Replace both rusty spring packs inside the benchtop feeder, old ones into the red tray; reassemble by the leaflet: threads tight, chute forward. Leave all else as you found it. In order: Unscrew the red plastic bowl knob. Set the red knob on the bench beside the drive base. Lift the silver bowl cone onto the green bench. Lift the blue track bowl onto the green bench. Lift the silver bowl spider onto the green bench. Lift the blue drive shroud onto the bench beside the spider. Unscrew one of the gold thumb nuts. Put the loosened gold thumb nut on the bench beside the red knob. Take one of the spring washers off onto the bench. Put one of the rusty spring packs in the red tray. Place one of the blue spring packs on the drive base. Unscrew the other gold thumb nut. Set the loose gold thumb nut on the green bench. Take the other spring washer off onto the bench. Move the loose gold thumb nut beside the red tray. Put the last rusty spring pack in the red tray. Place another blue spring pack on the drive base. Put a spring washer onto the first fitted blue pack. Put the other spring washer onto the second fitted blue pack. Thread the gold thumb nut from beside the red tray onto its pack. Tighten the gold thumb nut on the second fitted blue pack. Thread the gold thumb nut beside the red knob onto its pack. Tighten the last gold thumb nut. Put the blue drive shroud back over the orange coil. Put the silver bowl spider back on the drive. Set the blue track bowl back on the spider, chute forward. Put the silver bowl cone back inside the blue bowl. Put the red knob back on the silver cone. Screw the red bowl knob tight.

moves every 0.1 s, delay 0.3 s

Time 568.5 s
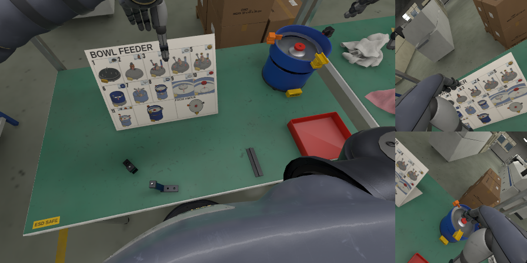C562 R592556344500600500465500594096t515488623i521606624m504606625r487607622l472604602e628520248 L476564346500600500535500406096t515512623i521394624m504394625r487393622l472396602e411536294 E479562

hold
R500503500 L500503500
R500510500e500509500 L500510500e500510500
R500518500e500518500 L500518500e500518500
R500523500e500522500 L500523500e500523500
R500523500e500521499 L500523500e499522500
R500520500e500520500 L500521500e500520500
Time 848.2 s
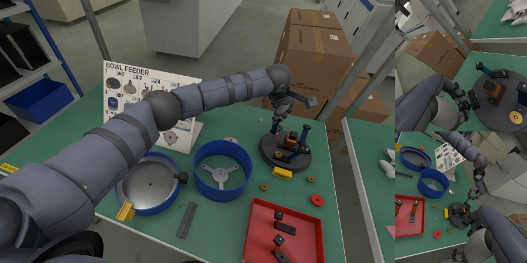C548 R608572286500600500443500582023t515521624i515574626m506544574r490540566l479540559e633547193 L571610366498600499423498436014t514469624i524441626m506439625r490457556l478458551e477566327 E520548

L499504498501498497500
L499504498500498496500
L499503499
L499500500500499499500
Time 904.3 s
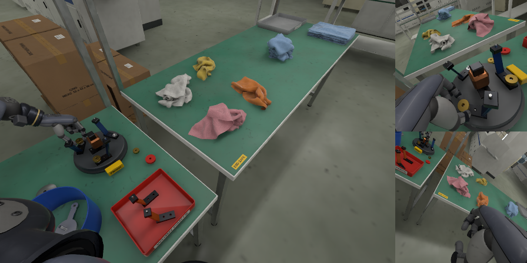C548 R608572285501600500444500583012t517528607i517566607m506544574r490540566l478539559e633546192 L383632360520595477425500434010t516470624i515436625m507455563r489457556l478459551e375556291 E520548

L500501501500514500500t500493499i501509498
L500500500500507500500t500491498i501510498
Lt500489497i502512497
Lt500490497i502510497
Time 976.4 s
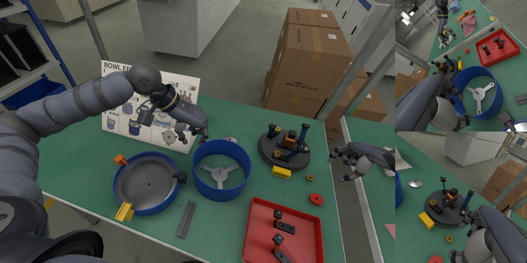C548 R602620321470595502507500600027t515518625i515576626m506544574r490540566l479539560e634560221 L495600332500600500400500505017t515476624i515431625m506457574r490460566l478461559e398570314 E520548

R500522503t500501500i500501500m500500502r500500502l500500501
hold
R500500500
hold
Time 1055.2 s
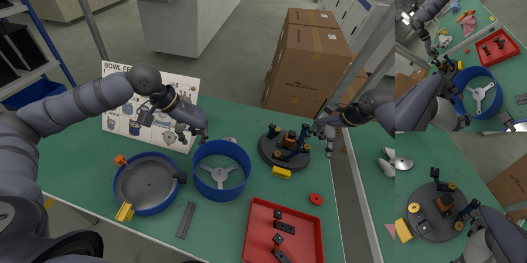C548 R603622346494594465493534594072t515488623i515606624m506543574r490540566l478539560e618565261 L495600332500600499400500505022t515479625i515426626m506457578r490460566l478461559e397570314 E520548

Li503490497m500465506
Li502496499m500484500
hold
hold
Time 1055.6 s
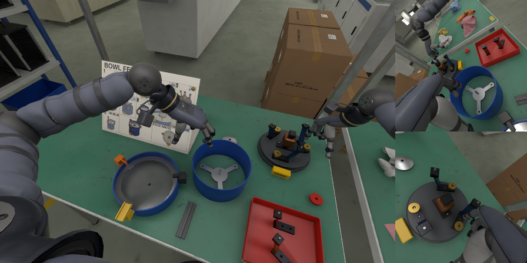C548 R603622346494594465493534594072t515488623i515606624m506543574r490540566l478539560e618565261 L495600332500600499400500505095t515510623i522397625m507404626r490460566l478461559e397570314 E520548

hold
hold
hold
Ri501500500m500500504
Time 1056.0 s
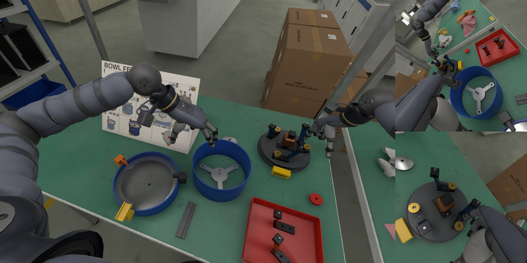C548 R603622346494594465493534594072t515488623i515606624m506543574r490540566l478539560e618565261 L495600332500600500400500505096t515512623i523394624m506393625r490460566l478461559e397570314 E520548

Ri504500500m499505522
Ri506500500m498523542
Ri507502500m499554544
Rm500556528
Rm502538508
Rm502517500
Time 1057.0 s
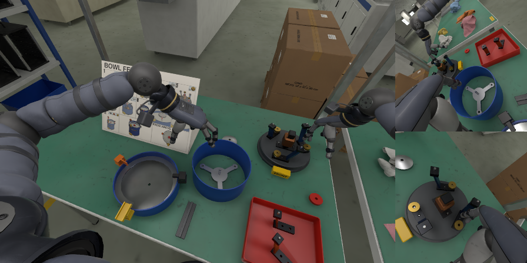C548 R604623346493593465493535594096t515488623i524606624m506603626r490540566l478539560e618565261 L495600332500600500400500505096t515512623i523394624m506393625r490460566l478461559e397570314 E520548

hold
hold
Rm502503498
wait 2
Rm502503499
hold
Rm502502499
hold
R497498502t500502501i500498501m501499499 Lt500494502i500502501m500503500
R493487500501497500500m501499499 L499505500t500483502i500511501m500511500
R487473497502494500500t500506502i500498501m501498500 L498511499t500483501i500511501m500512500
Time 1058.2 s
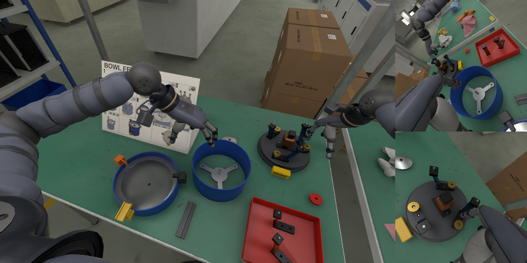C548 R604623345493593465494535594096t515488623i524606624m506607625r490540566l478539560e618565261 L495600332500600500400500505096t515512623i523394624m506393625r490460566l478461559e397570314 E520548

R476461492504490500500t500508501i500495500m501495500 L498519499t500488500i500512500m500512500
R468457485505488499500t500509501i500492501m499491501 L498525499t500491500i500510500m500512500
R462456481506486500500t500511500i500490500m499487501e510484489 L499529499t500486500i500511500m500512500
R458458479506484500500t500510499m500488500e508484491 L500529499t500486500i500511500m500512500
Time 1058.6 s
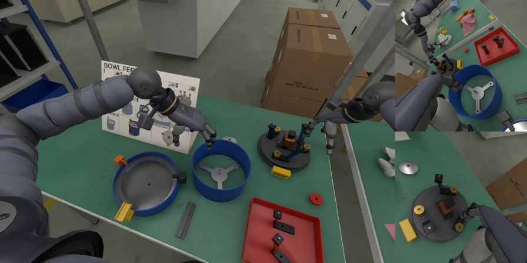C548 R599613344496594467486532594094t515494625i524602626m507604625r490540566l478539560e620562258 L494605332500600499400500505075t515495624i523407626m506406625r490460566l478461559e397571313 E520548

R454463477507482501500t500510500m500488500e506488493 L501526499t500488500i500511500m500512500
R451467476507481502500t500512500i500495499m500488500 L500521500501500499500t500491500i500512500m500512500
R449473475507480502500t500513500i500490499m500488500 L499513500t500491500i500512500m500512500
R446479475508480503500t500511500i500490500m500488500 Lt500501500i500501500m500501500
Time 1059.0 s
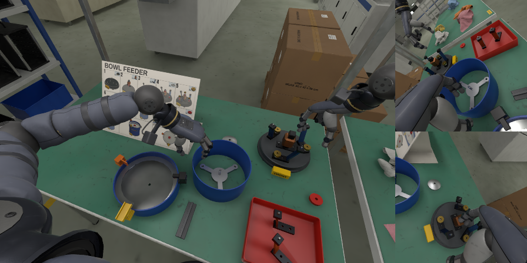C548 R581596336503597477465522591069t515506624i523591626m506589625r490540566l478539560e624556254 L494617332500600499400500505046t515481625i523420626m506421625r490460566l478461559e396575311 E520548

R445491474508479504500t500509500i500489500m500488500 Lt501494498i500503499m500504499r500500499l501499499
R446503474507479504500t500509500i500488500m500488500 Lt500497500i500505500m500505500r500500499l501500500
R452522477506481504500t500508500i500488500m500494500 L500500500t500494499i500506499m500505499
R460538482505484504500t500503500i500489500m500495500 Lt501490498i500506499m500505499r500500497l500500498
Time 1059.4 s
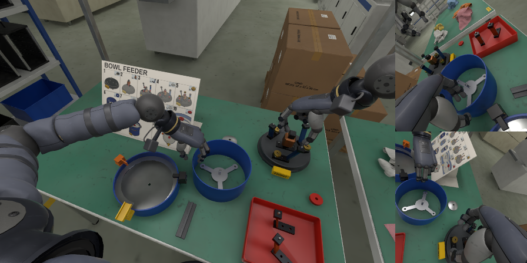C548 R559587325505599491439510578042t515520625i523580626m506574626r490540566l478539560e624556254 L494620332500600500400500504033t515476624i523428626m506429625r490460566l479461559e396576310 E520548

R472550487503489504500t500503500i500495500e496527497 Lt500501500i500501500m500501500r500500501l500500501
R483555491502493503500i500499499m500498499e497527493 Lt500497500i500502500m500503500r500500499l500499500
R491552495t500508498i500497499m500496498r500500499l501500499e496526493 Lt499504501i500498500m500499500r500500502l500500502
R496545497501499500500t500501500i500499500m500500499r499500500l501500500e496522494 Lt500502501i500500501m500499501
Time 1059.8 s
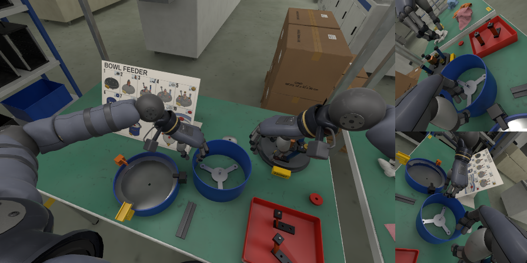C548 R541601317501600499422502562025t515526625i523567626m506566626r490540566l478539560e622565255 L494620332500600500400500504017t516467623i523435625m506435624r490460564l479461558e396576310 E520548

R499528499m500501501r500500501 Li500499501m500499501
R500510500m500502501r500500501
Lt500501500
hold
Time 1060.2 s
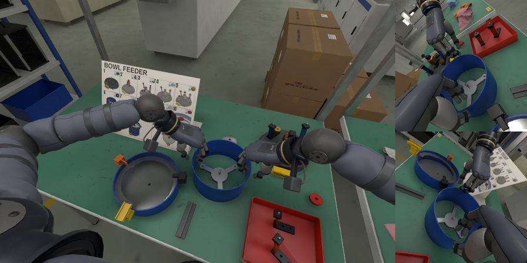C548 R538620316500600500420500559021t515530624i523566625m506565625r490540566l479539560e620574253 L494620332500600500400500504022t515471624i523434626m506434626r490460566l479461560e395576310 E520548

R500500500
R500500500
R500504500 L500503500
R499512501 L501512501
R499518501500500501500 L501518501500500501500
R500517501 L501516500
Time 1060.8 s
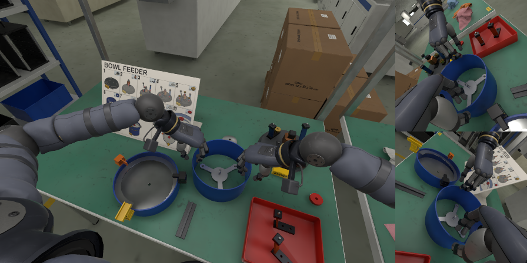C548 R538620316500600500420500560022t515528625i523566625m506565625r490540566l479539560e620575253 L494620332500600500400500504023t515472624i523434626m506435626r490460566l479461560e395576310 E520548

R501512500 L500511500
L500505499
R499501499
L500500500
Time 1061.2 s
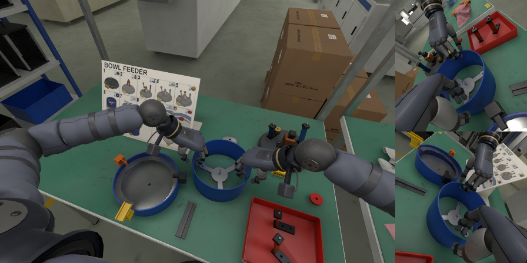C548 R538627317499600500420499560022t515528625i523566625m506565625r490540566l479539560e619578252 L494626332499600500400499505023t515472624i523434626m506435626r490460566l479461560e396579309 E520548

R500500500t500506500i500495500m500495500 Lt500495500i500506500m500506500
hold
Rt500506500i500495500m500495500 Li500507499m500506499
Rt500505500i500495500m500495500 Lt500496500i500507499m500506499
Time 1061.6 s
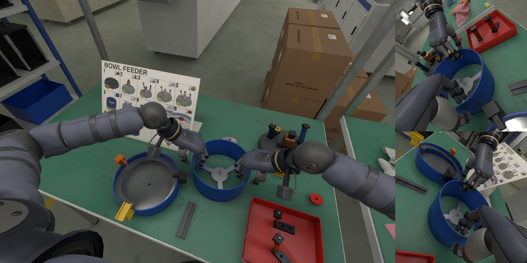C548 R538627316499600500420499560022t515528625i523566625m506565625r490540566l479539560e619578252 L494627332499600500400499504022t515472624i523434626m506435626r490460566l479461560e396579309 E520548

R500500500t500505500i500495500m500495500 Lt500496500i500506500m500505500
Rt500505500i500495500m500495500 Lt500496500m500504500
Rt500505500i500495500m500495500 Lt500496500i500505500m500505500
Rt500505500i500495500m500495500 Lt500495500m500505500
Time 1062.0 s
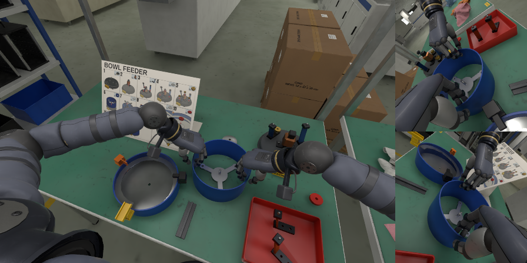C548 R538627317499600500420499560008t515536625i524559626m506559625r490540566l479539560e619578252 L494627332499600500400499504008t515466624i523443625m506443625r490460566l479461560e396579309 E520548

Rt500503499i500498500m500499500 Lt500495500i500501499m500501500
Rt501514494i499494497m499495496r500500498l500500499 Lt500497500m500499499
Rt503527487i497488494m499489493r500500497l500500497 Lt501490496i498507498m499506497r500500499l500500499
Rt505534482i496484492m499485491 Lt502478490i497514495m499513493r500500497l501500497
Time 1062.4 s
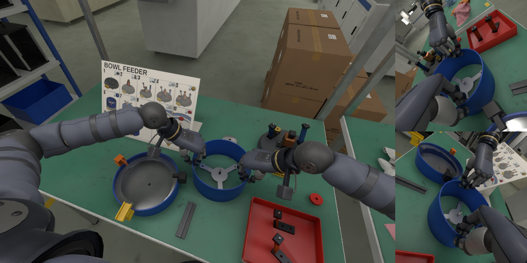C548 R538627317499600500420499560000t515540625i524554626m506554626r490540566l479539560e619578252 L494627332500600500400500504000t515462625i524447626m506447626r490460566l479461560e396579309 E520548

Rr500500497l501500497 Lt504468482i495520491m498518490
Rr500500497l501501497 Lr500500497l501499497
Rm501485491 Lt504467483m497516491r500500497l501499497
Rr500500497l500500498 Li495517492
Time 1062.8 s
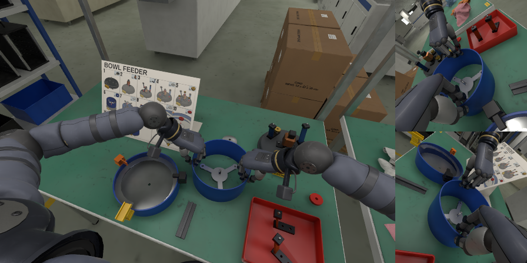C548 R538628316499600500420499560000t515542624i523553625m505553625r490540564l479539557e619578252 L494627332499600500400499504000t516460624i524448626m507448625r490460564l479461558e396579309 E520548

R501498499t505531483l500500498 Lr500500497l500500498
Ri497484492r500501497l500500498 Lr500500497l500500498
hold
Rr500501498l500501498 L500500500r500499497l500499498
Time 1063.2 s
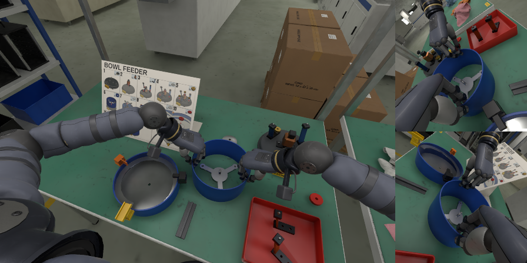C548 R538628316499600500420499560000t514543624i523553625m504553624r490540560l479540554e619578252 L494627332500600500400500504000t515460624i523449625m506449625r490460561l479460555e396579309 E520548

R500499500
R500494500r499501498 L500495500
R500487500 L500488500r500499499l500499499
R500478500 L500478500
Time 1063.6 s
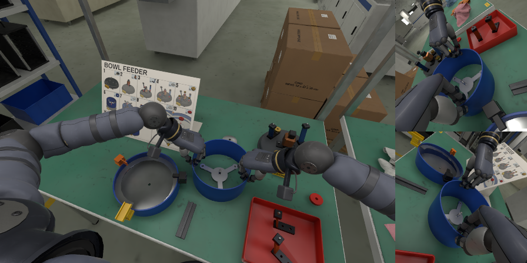C548 R538627316499600500420499560000t514543624i520554625m504553625r490541557l479541552e619578251 L494627332500600500400500505000t515459624i522448626m506449625r490460558l479460553e396579309 E520548

R500469499 L500470499
R501465499 L500464499t504468483r499499499
R502464500 L501464500
R510463505 L509463504
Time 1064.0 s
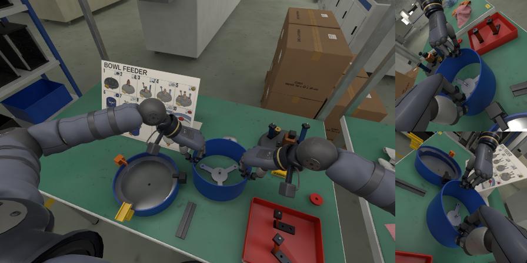C548 R538621316499600500420499560000t514543624i520554625m504553625r490542556l478541551e620575252 L494621332500600500400500504000t515459624i522449626m506449625r490459557l478458551e396576310 E520548

R521463509500499499500t504530484m501484491r500501499l500501500e507477499 L520462507500499500500e521491520
R532466513500498500500 L531466511500498500500
R539471516500498500500 L538472513500498500500
R544478518500498500500 L542477514500498500500
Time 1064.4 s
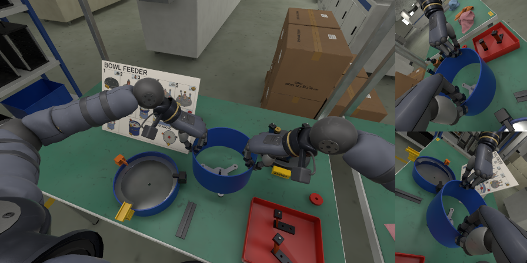C548 R541605318499600500420499559000t514543623i520554625m504553625r490542556l478541551e623567253 L497605333500600500400500504000t515459624i522449626m506449625r490458556l478458551e401572316 E520548

R545482519500498500500 L544481515500498500500
R546485519500498500500 L544485516501498500500
R546487520500498499500 L545488516501497500500
R547490520500498499500 L545490516
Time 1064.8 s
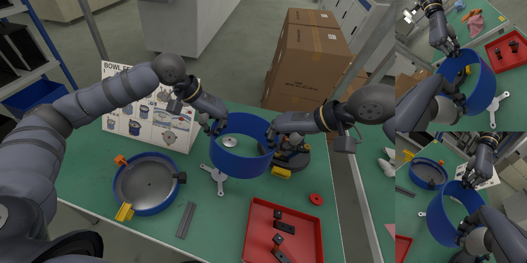C548 R558594325499600500418499557000t514543623i520554625m504554625r490543556l478542551e625562250 L514594339500600499400500501000t515459624i522448626m506449625r490458556l478458551e419571326 E520548

R547492520500498499500 L546492517501498500500
R547493520500498499500 L546494517501497500500
R547495520501498499500e495492512 L546495517501497499500
R546497519501498500500e494490514 L545496517501498499500
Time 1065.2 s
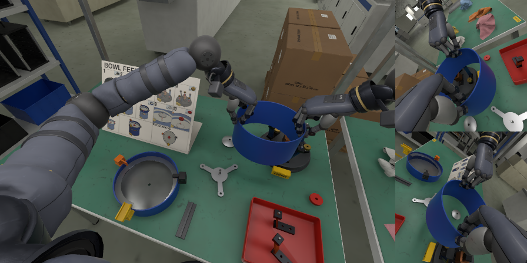C548 R578590333499600500416500554000t514543623i520554625m504554625r490543556l478542551e625560251 L533590346499600499400499498000t515459624i522448626m506449625r490458556l478458551e440568332 E520548

R545499518501498500500 L543499516501498499500
R535507514500498499500 L534507512
R522516509t503530484m500483490 L521517508502498500500
R509524505 L508526504
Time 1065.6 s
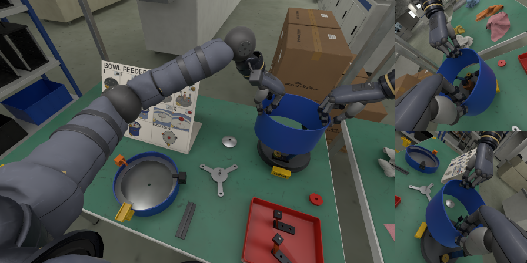C548 R598588342499600500414499551000t514543623i520554625m504554625r490543556l478542551e622557257 L553588353499600499400499495000t515459624i522448626m506449625r490458556l478458551e460564332 E520548

R501530501 L501531501e498514497
R499533499 L498534500e495516497
R500533499 L499534500e496517496
R500533500 L499535500m498517489r500499500e497517496
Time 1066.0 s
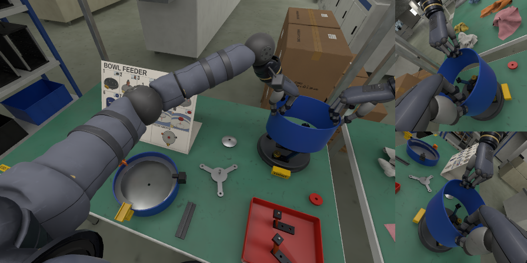C548 R607597346499600500413500550000t514543624i520553625m507553625r490543556l478542551e619560260 L561596356499600500400499493000t515459624i522449626m506449625r490458556l478458551e465567330 E520548

R500533499 L499533500
R499522499 L499522500
L499508499
hold
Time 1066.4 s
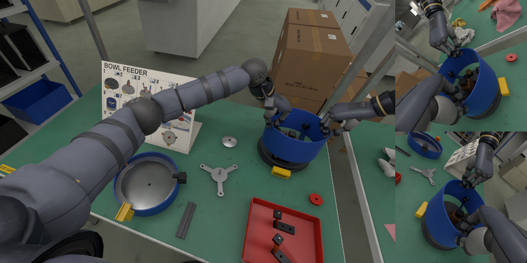C548 R606612346500600500413500550000t514543624i520554625m507553625r490543556l478542551e618567259 L561612356499600500400499493000t515459624i522449626m506449625r490458556l478458551e464574328 E520548

R500498499
hold
hold
R500500499501500500500 L499500499
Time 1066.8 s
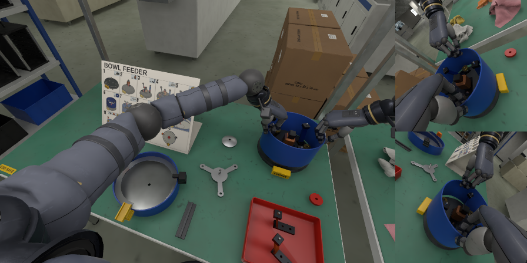C548 R606616346500600500413500550000t514543624i520554625m507553625r490543556l478542551e618568259 L561616356500600500400500493000t515459624i522449626m506449625r490457556l478458551e464575328 E520548

R500502498503500499500 L499502498503500499500
R500504497504500499500 L499503498505500499500
R499504496505500499500 L499504497504501500500
R500504497 L500504498503501500500
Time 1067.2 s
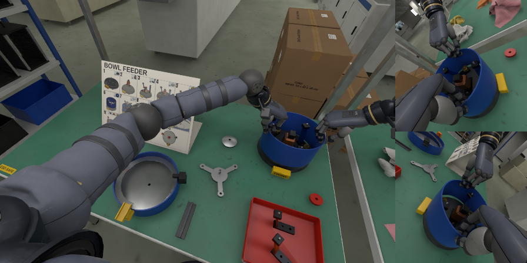C548 R607616345500600502413499550000t514543624i520554625m507553625r490543556l478542551e619568258 L561616356500600502400500493000t515459624i522449626m506449625r490457556l478458551e463576328 E520548

R500504499 L500504499
R499504500t502529485m498483489 L499504500
R499504500 L499504500
R500504499 L499504499
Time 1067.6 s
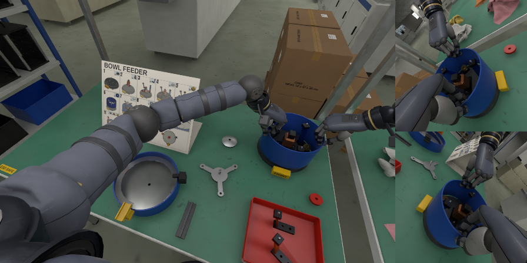C548 R607618345501600506413498550000t514543624i520554625m507553625r490543556l478542551e620570255 L561618356501600506400501494000t515459624i522449626m506449625r490457556l478458551e462577328 E520548

R500504499 L499504499
R500504499 L499505499
R500503499 L500504500
R500504499 L500504499
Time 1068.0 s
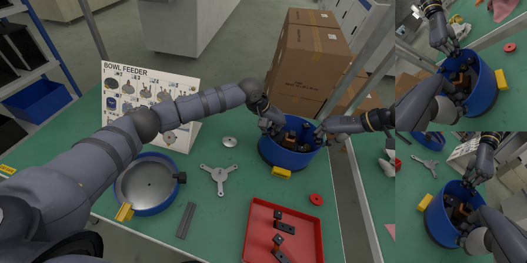C548 R606621345501600506413498550000t513543624i520554625m505553625r490543556l478542551e620571255 L561621356501600506400501494000t515459624i522448626m506449625r490457556l478458551e462578327 E520548

R500503499 L499503499
R500502500
R500500500
hold
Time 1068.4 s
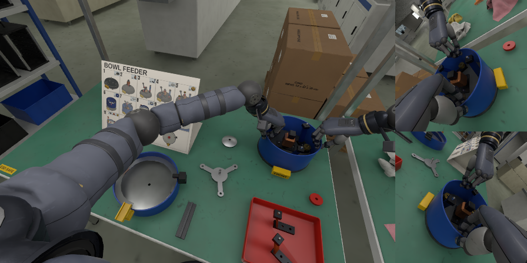C548 R606623345501600506413498550000t513543624i520553625m505553624r490543556l478542551e619572255 L561623356501600506400501494000t515459624i522448626m506449625r490457556l478458551e462579327 E520548

hold
Rt502521490i500487494m500488493 Lt502477490i498512495m499512493
Rt500506498i500497499m500496498 Lt500493498i500504499m500504498
Rt500499500i500501500m499501500 Lt500501500i500499500m499499500
Rt499498500i499503500m498502500 Lt500502500i500498500m498498500
R500500500500500501500t499497500i499503500m499503500 Lt500503500i500497500m499497500
